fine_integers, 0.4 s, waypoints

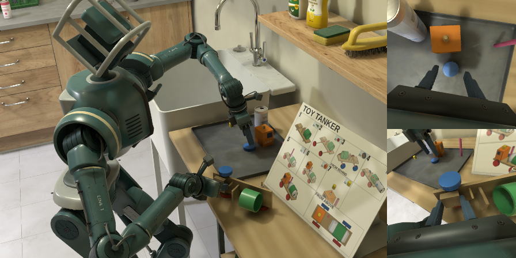R 365 -13 55, 32 78 -53, 92 -38 0, 39. L 420 294 56, 24 10 -97, 39 -92 0, 60. Base. Camera 652 -1309 1005, -23 84 -49, 97 22 -7
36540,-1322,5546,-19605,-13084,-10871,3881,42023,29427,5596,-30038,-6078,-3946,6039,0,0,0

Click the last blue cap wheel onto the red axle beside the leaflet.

36554,-1327,5564,-19599,-13093,-10893,2851,42433,29893,2048,-30123,-5982,-4009,6039,-2,1,0
